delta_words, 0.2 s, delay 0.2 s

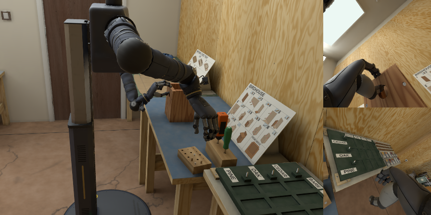R 180 473 896, -6 100 -7, 72 -1 -69, 45, tips 15 17 124, 21 77 125, 5 77 125, -12 78 122, -27 80 109. L 76 536 1554, 98 0 20, 0 100 -1, 23, tips 16 -26 124, 24 -64 125, 9 -64 125, -10 -43 56, -22 -42 51. Base. Camera 723, 2 39 92, 100 -6 0

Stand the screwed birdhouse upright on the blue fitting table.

R right 0 open 1t500500500i500500500m500500500r500500500l500500500 L left 4 down 6 tipright 1 close 15t508452474i497523490m496525486r500500500l500500500 B500500500
